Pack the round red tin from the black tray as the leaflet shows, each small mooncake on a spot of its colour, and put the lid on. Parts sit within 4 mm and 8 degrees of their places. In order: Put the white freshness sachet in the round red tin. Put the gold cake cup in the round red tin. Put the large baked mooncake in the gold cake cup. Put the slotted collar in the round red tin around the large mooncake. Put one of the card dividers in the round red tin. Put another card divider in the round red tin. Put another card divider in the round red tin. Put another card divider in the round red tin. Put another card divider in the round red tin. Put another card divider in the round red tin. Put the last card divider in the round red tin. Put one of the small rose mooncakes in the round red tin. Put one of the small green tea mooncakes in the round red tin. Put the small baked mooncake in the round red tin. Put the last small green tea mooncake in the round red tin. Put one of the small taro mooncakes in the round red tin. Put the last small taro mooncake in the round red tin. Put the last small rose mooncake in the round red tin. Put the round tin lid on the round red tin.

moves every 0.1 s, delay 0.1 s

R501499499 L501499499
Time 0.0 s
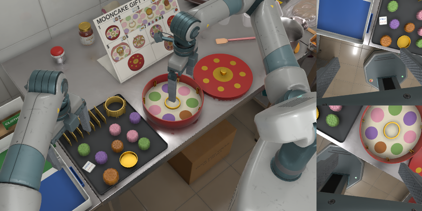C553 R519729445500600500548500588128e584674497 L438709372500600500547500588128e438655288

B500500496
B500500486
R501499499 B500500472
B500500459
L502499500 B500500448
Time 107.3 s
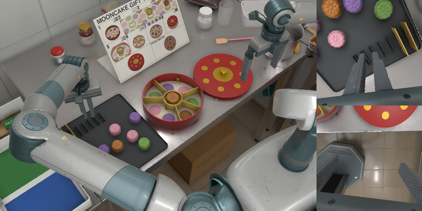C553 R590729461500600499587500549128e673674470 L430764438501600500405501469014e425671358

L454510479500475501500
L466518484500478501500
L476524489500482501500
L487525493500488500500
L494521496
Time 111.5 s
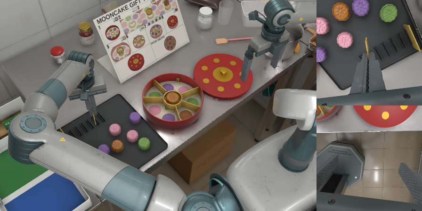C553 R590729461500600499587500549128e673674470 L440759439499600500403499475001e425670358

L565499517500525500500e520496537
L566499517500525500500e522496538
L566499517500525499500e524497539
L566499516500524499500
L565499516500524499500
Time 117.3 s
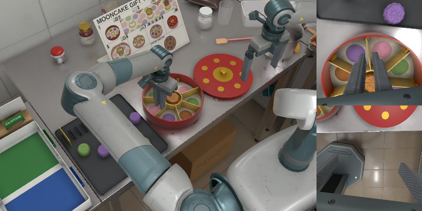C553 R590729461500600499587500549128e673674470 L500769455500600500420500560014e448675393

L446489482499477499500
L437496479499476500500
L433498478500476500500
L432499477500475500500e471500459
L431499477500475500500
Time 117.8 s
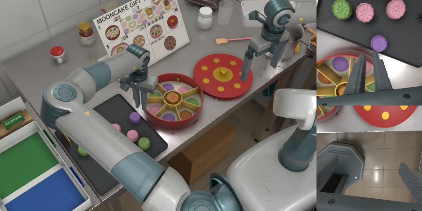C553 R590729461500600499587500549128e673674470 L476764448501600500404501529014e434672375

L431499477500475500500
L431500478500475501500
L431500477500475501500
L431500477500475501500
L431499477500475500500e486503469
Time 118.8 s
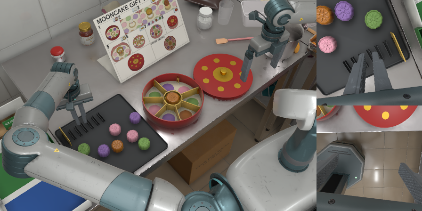C553 R590729461500600499587500549128e673674470 L421764431502600500408502460014e420676347

L463518487500479501500
L475524491500482501500
L486524495
L494521497
L498513499500498500500
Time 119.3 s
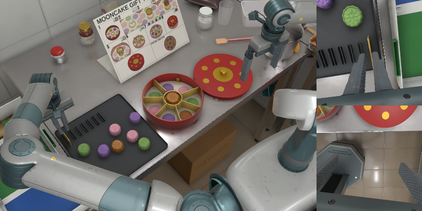C553 R590729461500600499587500549128e673674470 L408772427501600500421501439014e419680345

L500506499
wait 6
L501499500
hold
hold
L501507500500500501500
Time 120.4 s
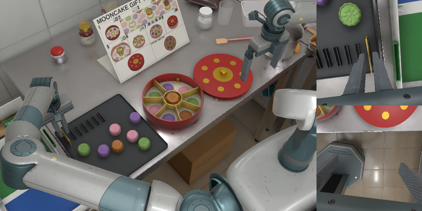C553 R590729461500600499587500549128e673674470 L408775427501600500422501438014e418682346

L501514500
L501519500
L500517500500500501500
L500512499
hold
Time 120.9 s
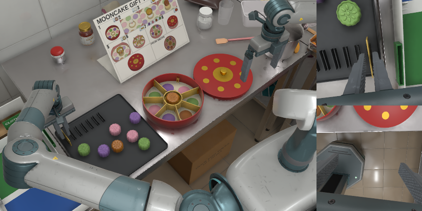C553 R590729461500600499587500549128e673674470 L408780427500600500422500438014e419684347

hold
L501499499500500500486
hold
hold
hold
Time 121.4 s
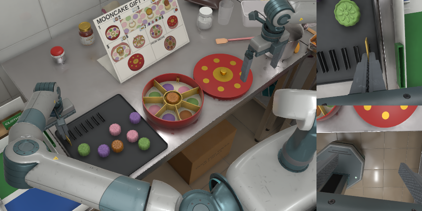C553 R590729461500600500587500549128e673674470 L408782427500600500422500438001e419685348

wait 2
L500488499e502491503
L501475500e502485499
L503458501
L509448503500502500500
L520448510500505500500
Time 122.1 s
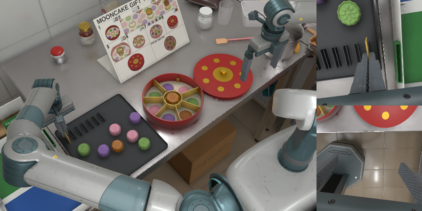C553 R590729461500600499587500549128e673674470 L408776428500600500422500438001e419681347

L533455518500508500500
L547469526500511500500
L556481531499512500500
L561490535500513500500e518489541
L563495536500514500500e520492544
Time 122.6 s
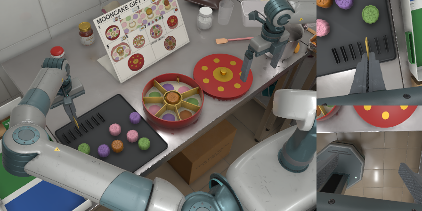C553 R590729461500600499587500549128e673674470 L424760437500600500414500448001e423672355

L564497536500514500500
L565498535500514500500
L565499535500514500500
L564499536500514499500
L564499536500514499500
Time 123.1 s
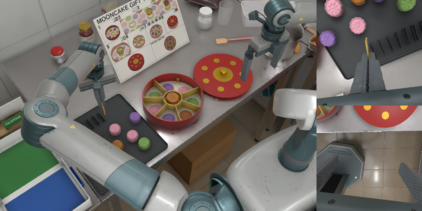C553 R590729461500600500587500549128e673674470 L447759450499600500407499464001e430670369

L564499536501514499500e534501547
L564499535501514500500
L564499535501514500500
L564499536501514500500
L564499536501514500500
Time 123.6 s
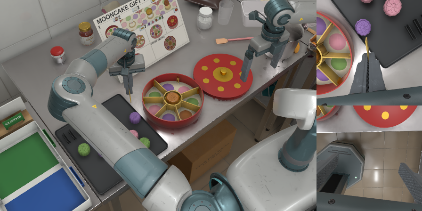C553 R590729461500600499587500549128e673674470 L473759465499600500401499483001e444670388

L564499535501514500500
L564499535500514499500
L563499535500514499500
L561500534501514500500
L555503530501514500500
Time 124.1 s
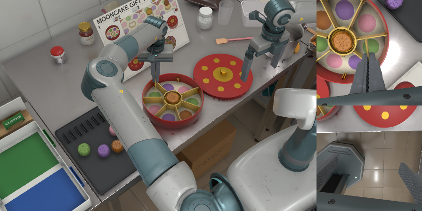C553 R590729461500600499587500549128e673674470 L498759481500600499400500503001e463674405

L548507526501513500500
L536514519501510500500
L525520513501507500500
L514522507501504500500
L506520502
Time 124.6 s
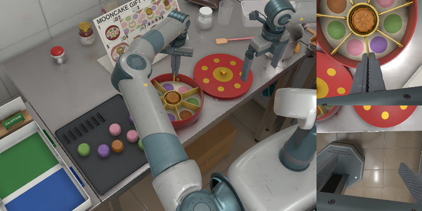C553 R590729461500600499587500549128e673674470 L517763491500600500402500519001e480680415

L502513500
hold
hold
hold
hold
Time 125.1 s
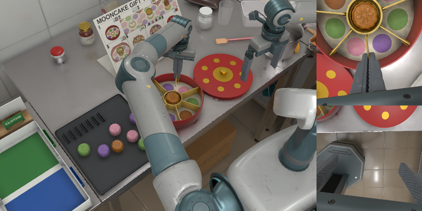C553 R590729461500600499587500549128e673674470 L519768492500600500402500521001e482683416

hold
hold
L498499497
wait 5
L500501498500501499500
L499503498
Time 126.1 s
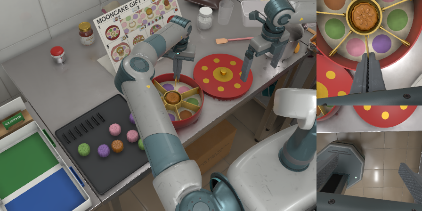C553 R590729461500600499587500549128e673674470 L518768492500600500402500521001e481683416

L499505498e503502501
L499506498e504503502
L500506498
L500506498
L500506499
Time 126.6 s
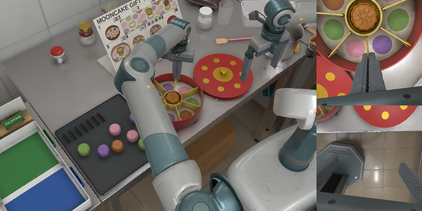C553 R590729461500600499587500549128e673674470 L518771492501600500402501522001e481684416

L500506499
L500507499
L500507499
L499506499
L499506498
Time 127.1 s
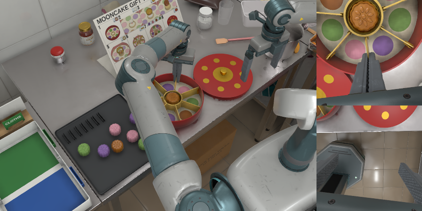C553 R590729461500600499587500549128e673674470 L518774492501600500402501522001e482686417

L500506498
L500507498
L500507498
L500507498
L499507498
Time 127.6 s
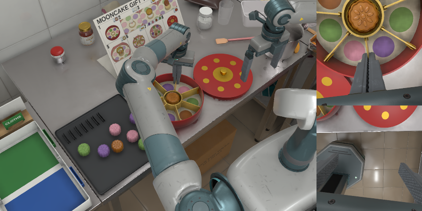C553 R590729461500600499587500549128e673674470 L518777492501600500402501522001e482688417

L499506499
L499506499
L500506499
L500507498
L500507498
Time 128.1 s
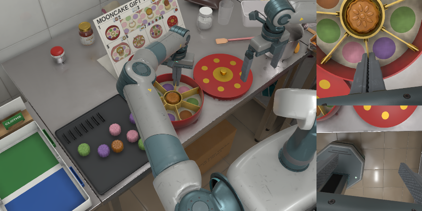C553 R590729461500600499587500549128e673674470 L518780492501600500402501522001e482690417

hold
hold
L500500499
hold
hold
hold
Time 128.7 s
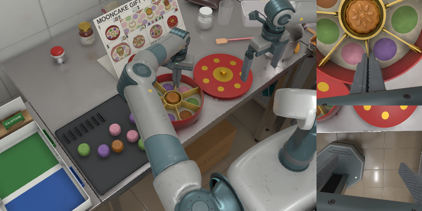C553 R590729461500600499587500549128e673674470 L518782492501600500402501522001e483691417

L499499498500500500513
hold
hold
hold
hold
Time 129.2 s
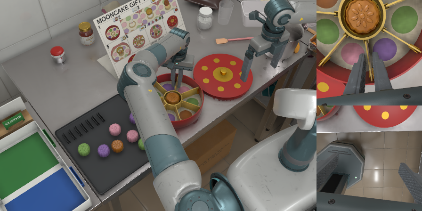C553 R590729461500600499587500549128e673674470 L518782492500600500402501522014e483691417

hold
L500488499
L500477499
L499463498
L496456495500499500500
L489458488500497500500
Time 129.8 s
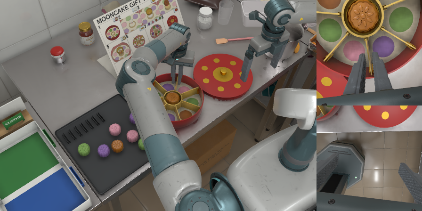C553 R590729461500600499587500549128e673674470 L518775492500600500402500522014e482688417

L480466481500494500514
L467478470500490500500
L458487461500487500523
L451494455499486500500
L448497452499485500515
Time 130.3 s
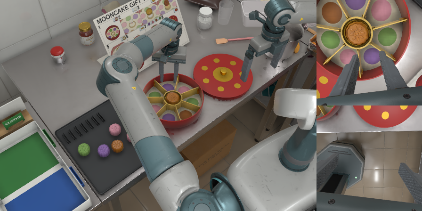C553 R590729461500600499587500549128e673674470 L507764482500600501401500510042e470677410

L448499451499485500500e450487460
L447499451499485500500
L447499451499485500500
L447499451499485500500
L447500450500485499500
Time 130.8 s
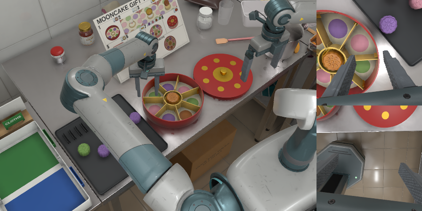C553 R590729461500600499587500549128e673674470 L486764463500600500401500489057e449671393

L448500451500486499500
L448503452500486500500e465497451
L450507453499486500500
L456514458499485500500
L463520465499486500500
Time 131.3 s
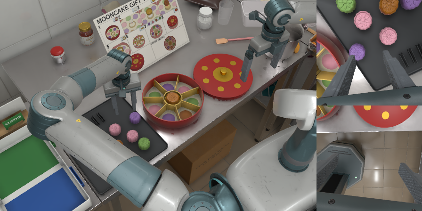C553 R590729461500600499587500549128e673675470 L463766443500600501406501467057e430670369

L473527474499489500500
L481531482499492500500
L490529490
L495523495
L499513498
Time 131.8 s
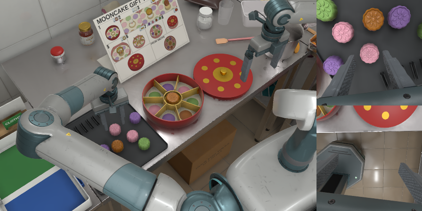C553 R590729461500600499587500549128e673674470 L455776436501600500410500457057e426675363

L500506498
hold
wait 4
L501499500
hold
hold
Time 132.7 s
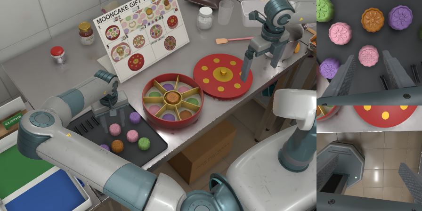C553 R590729461500600499587500549128e673674470 L455779436500600500410500457057e426677363

hold
hold
L500506500
L500512500501500501500
L500515500
L500514500
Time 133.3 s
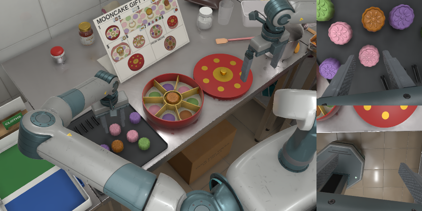C553 R590729461500600499587500549128e673674470 L455781436500600500410500457057e426678364

L500509499
hold
hold
L501500499500500500481
hold
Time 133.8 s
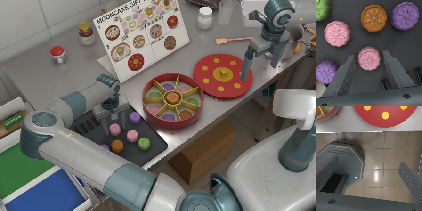C553 R590729461500600499587500549128e673674470 L455784436500600500410500457057e426680365

hold
hold
hold
hold
L500490499
L500479499e501488498
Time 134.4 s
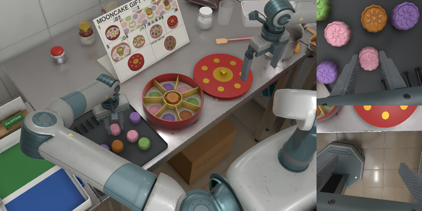C553 R590729461500600499587500549128e673674470 L455784436499600500410500457041e426680365

L502462500e502478496
L506452502
L515450509
L526455516
L538467524
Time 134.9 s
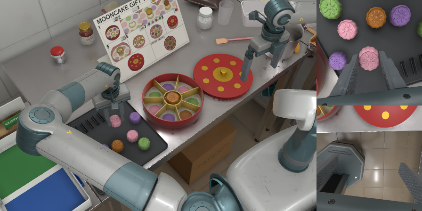C553 R590729461500600500587500549128e673674470 L458769438500600501410500457041e427672363

L547477530500499499500
L553487534e531492545
L555493535
L554497535
L552500533
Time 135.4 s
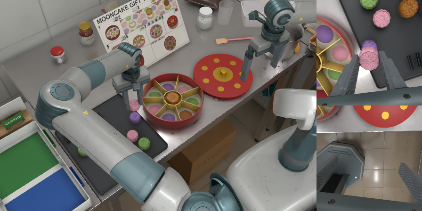C553 R590729461500600499587500549128e673674470 L477762451500600500410500456041e437667378

L545504528
L537508523
L526515516
L517520510
L509521505
